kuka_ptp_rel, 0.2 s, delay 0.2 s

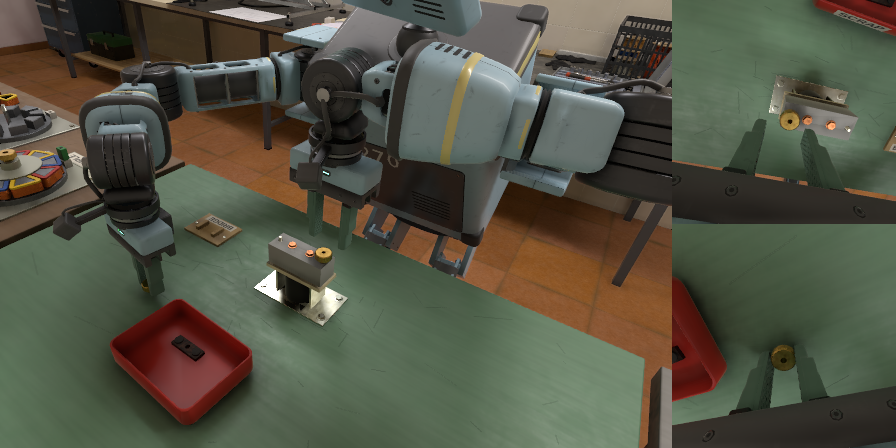R joints 118 34 -86 86 88 -92 -119, 581 -193 26, 2 1 -100, -16 -99 -1, 24. L joints 142 22 -93 104 111 -89 82, 440 44 146, 0 -1 -100, -1 -100 1, 39. Torso joints 365. Base. Camera 855 303 502, -70 -42 -57, -55 83 6

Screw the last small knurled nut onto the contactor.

R: PTP_REL {A1 1.44, A2 -0.58, A3 1.16, A4 1.32, A5 1.44, A6 -2.29, A7 -3.58}
R: GRIP(18.0)
L: PTP_REL {A1 -0.03, A2 6.00, A3 1.09, A4 4.50, A5 0.28, A6 -1.50, A7 -8.03}
